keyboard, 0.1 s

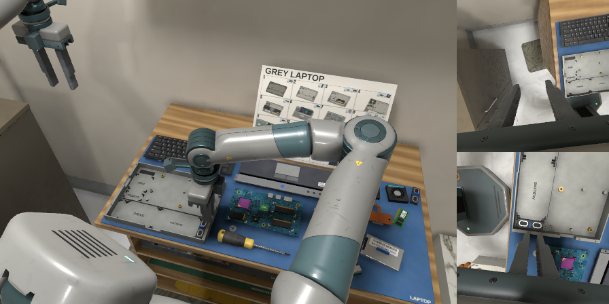R -58 794 532, 0 100 0, 28 0 96, 14. L -455 542 796, 1 100 0, 96 -1 -27, 52. Base. Camera 1696, 0 72 70, 100 0 0

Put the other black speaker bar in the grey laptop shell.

R> d24 f1 w4 z10
